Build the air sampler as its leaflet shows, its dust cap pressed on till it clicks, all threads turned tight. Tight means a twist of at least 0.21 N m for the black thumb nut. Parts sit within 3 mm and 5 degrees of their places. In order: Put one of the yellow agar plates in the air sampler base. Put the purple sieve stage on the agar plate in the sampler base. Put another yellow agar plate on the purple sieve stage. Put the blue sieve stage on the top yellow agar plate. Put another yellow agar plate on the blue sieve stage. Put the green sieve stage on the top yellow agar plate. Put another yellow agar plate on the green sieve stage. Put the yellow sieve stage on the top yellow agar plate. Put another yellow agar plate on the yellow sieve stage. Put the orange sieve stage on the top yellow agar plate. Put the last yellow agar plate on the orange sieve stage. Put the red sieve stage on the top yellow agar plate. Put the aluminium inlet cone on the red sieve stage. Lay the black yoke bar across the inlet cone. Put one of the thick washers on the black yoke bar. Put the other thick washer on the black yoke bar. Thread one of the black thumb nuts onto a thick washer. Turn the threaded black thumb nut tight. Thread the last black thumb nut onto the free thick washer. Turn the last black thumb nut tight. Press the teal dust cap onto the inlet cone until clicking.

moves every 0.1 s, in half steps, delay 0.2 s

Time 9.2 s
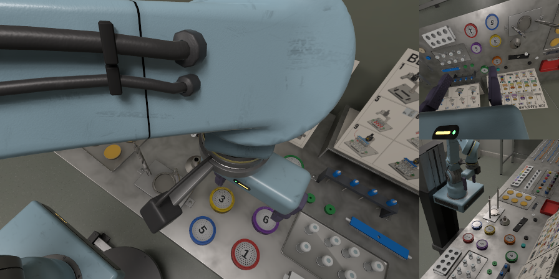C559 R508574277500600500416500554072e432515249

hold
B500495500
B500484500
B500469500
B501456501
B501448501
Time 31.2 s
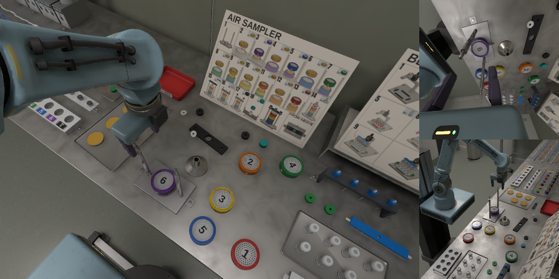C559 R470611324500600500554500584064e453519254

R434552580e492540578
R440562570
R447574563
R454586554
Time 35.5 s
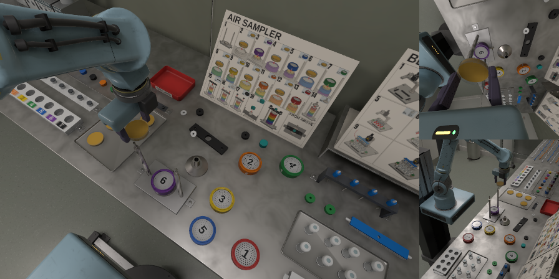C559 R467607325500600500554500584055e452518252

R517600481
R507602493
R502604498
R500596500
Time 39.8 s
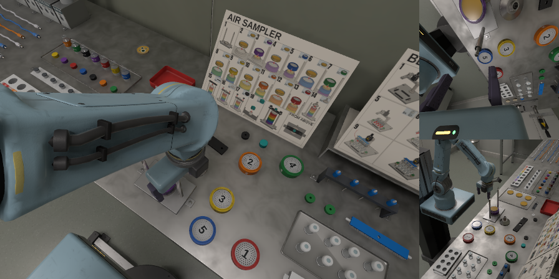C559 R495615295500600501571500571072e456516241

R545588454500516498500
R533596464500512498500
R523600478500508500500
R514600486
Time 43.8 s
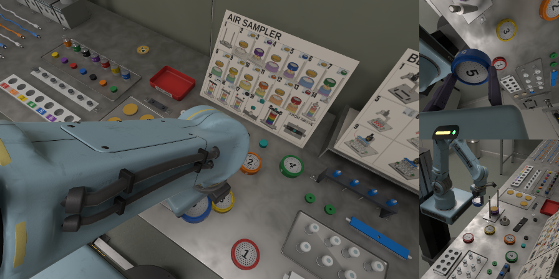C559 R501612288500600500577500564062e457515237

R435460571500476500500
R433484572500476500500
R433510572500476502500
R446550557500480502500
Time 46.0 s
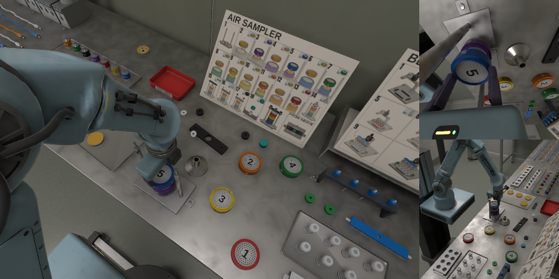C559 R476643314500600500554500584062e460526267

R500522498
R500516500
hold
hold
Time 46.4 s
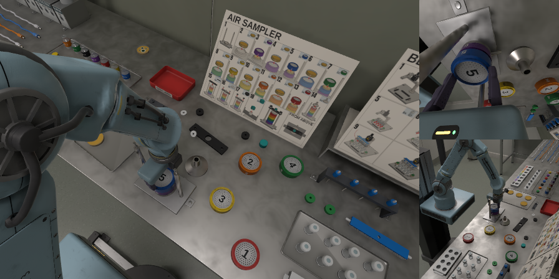C559 R477648314500600500554500584062e462529271

R500502500500498500510
R500502500500498500507
R500502500500500500500
hold
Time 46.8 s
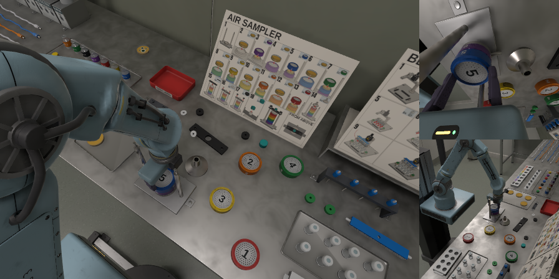C559 R477649314500600500554500584063e462529272

R500500500
R500498502
R501492504
R500476502
R500458500
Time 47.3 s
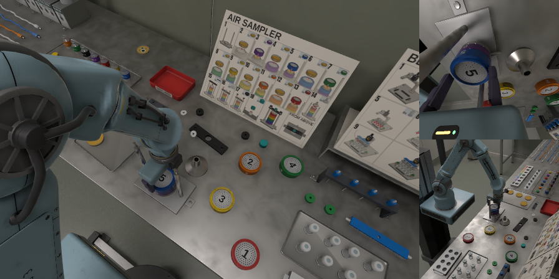C559 R477649314500600500554500584069e462529272

R500430500
R500406500
R498392502
R496392511500500500495
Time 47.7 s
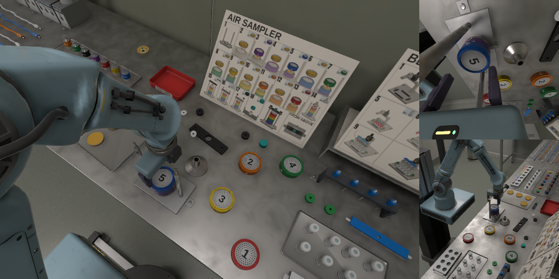C559 R477639315500600500554500584069e460525265

R489402532
R478416554
R468456578
R463494595e507526566
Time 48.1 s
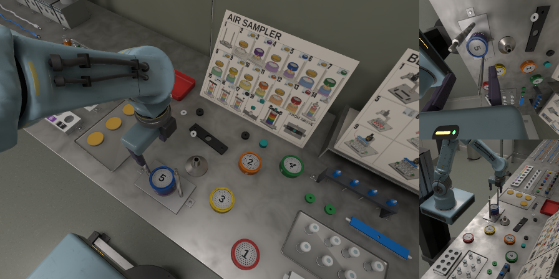C559 R475614319500600500554500584064e455519253

R462526601
R463542595
R462554593
R464562589
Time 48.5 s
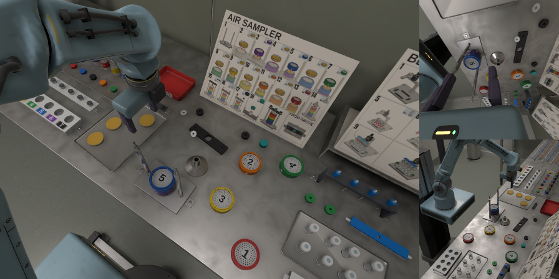C559 R469612337500600500554500584064e455524265

R465570587
R468572580
R471582574
R476590563
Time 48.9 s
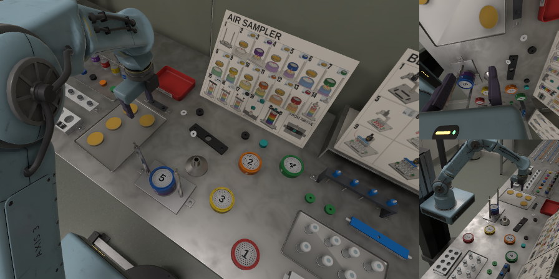C559 R460627358500600499554500584064e454536284

R481596546
R487600532
R493580517
R497556507
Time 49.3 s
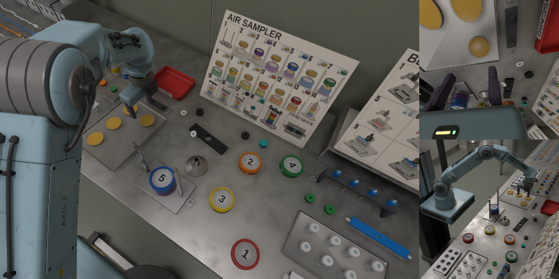C559 R455647370500600499554500584064e452552299

R500528502
R502510500
hold
hold
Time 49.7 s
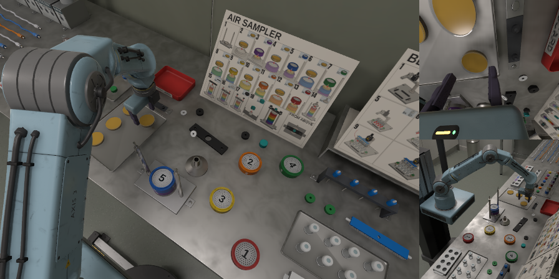C559 R455657372500600500554500584064e451559304

hold
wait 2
R498514500
R498530500
R498534500
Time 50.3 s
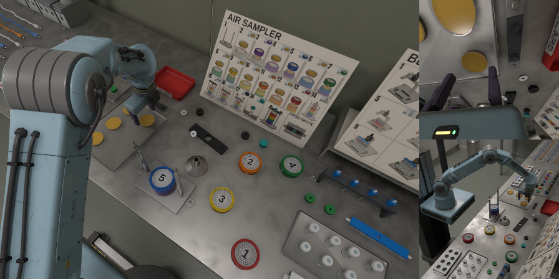C559 R455657372500600500554500584064e451559304

R498528500500500500488
R498516498
hold
R500500498500500500496
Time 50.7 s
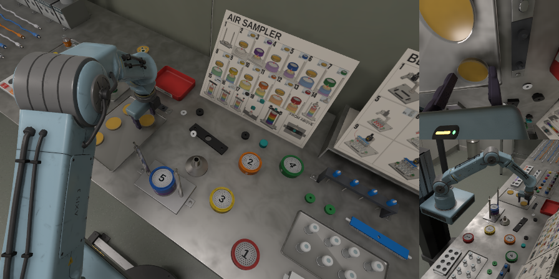C559 R454663372500600500554500584057e451563307

hold
hold
R500484500
R500462498e506478487
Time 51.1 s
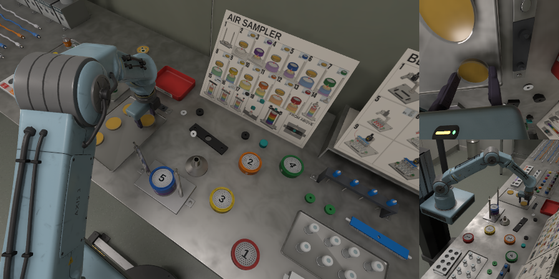C559 R454664372500600500554500584055e451563307

R503436491
R507418483
R512406472
R516408459
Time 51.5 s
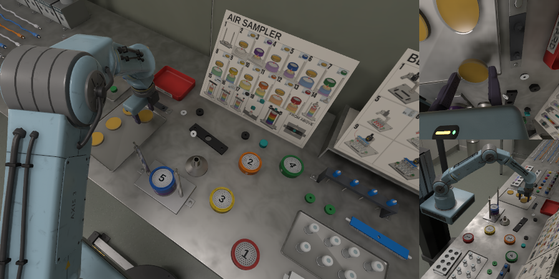C559 R454653370500600500554500584055e452558304

R520418448
R523422440
R526424433
R527428429
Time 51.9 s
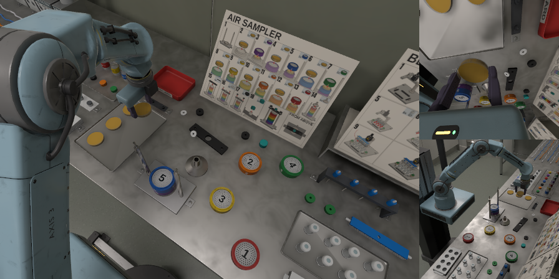C559 R457636362500600500554500584055e453543292

R528434425
R530438422
R532442420
R533448418
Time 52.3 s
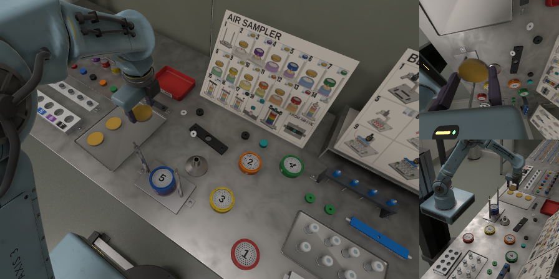C559 R464619345500600500554500584055e454530275

R533460416
R534478411
R533512416
R525548431
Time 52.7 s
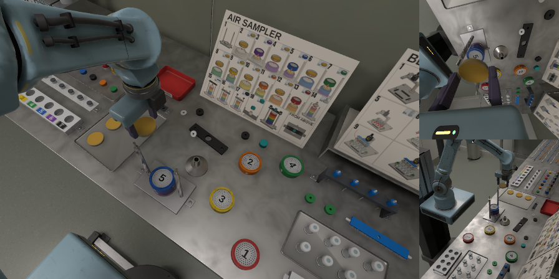C559 R470609329500600500554500584055e454521258

R518578459
R509594478
R503600493
R502594498e527528556
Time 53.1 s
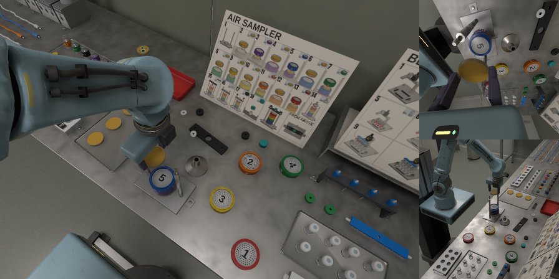C559 R476620314500600500554500584055e455518251

R500572500
R500544500
R498522498
R500508500
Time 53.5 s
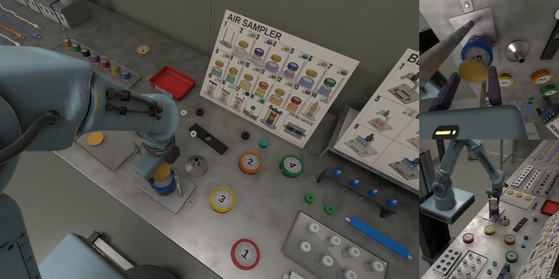C559 R476638313500600500554500584055e460524263

hold
hold
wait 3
R500510500
R500522502
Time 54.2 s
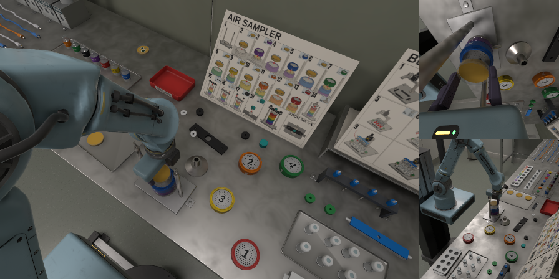C559 R476640313500600500554500584055e460525265

R500526502
R500524500
R500520500
R500514500
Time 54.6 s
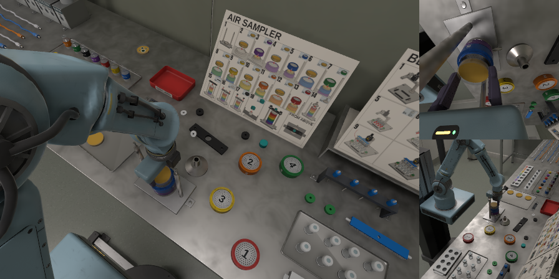C559 R476643313500600500554500584055e461527268

R500508500
hold
hold
R500500500500500500510
